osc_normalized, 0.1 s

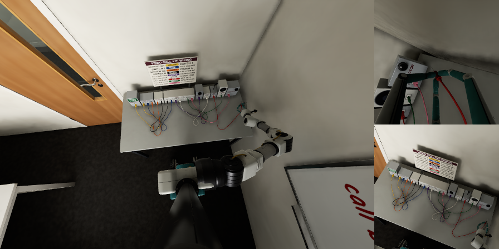R 608 -637 62, 82 -21 -53, -52 13 -85, 9, tips 0 -9 197, 11 4 199, -12 4 198. Base. Camera 31 -20 1203, 36 -4 -93, -13 -99 -1

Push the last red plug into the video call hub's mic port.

[-0.001, 0.000, 0.003, 0.000, 0.000, 0.000, 1.00, 0.000, 0.000, 0.000, 0.000, 0.000, 0.000, 0.000, 0.000, 0.000, 0.000, 0.000, 0.000]
